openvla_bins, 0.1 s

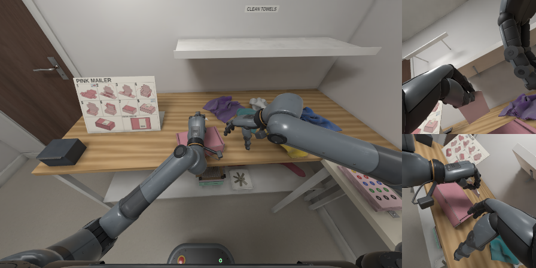R 149 20 550, 0 69 72, -64 -55 54, 90, tips 17 -7 124, 28 99 125, 6 100 125, -17 100 121. L 5 -64 612, 12 -33 94, 12 94 32, 0, tips 17 -41 123, 24 -54 125, 6 -53 124, -14 -43 58. Base. Head 0 46. Camera 563, 0 -70 -72

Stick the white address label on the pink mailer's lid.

128 128 128 128 128 128 237 128 128 128 128 128 128 128 128 128 128 128 128 128 128 128 128 128 128 1 128 128 128 128 128 128 128 128 128 128 128 128 128 128 128 128 128
